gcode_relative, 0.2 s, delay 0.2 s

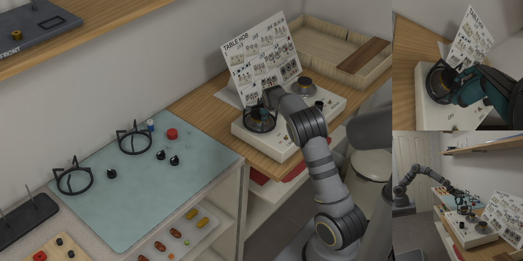R 534 -321 139, 5 -4 -100, 64 -77 6, 17, tips 13 20 104, 18 66 106, 4 34 101. Base. Camera -147 712 1159, 53 -53 -66, -72 -69 -3

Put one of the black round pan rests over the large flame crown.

G91 G1 X0.0 Y0.3 Z0.1 A0.0 B0.0 C0.0 S15.5
M100 (thumb) -3.6 -24.3 7.1
M100 (index) 1.2 24.5 6.6
M100 (middle) 0.1 1.1 0.1
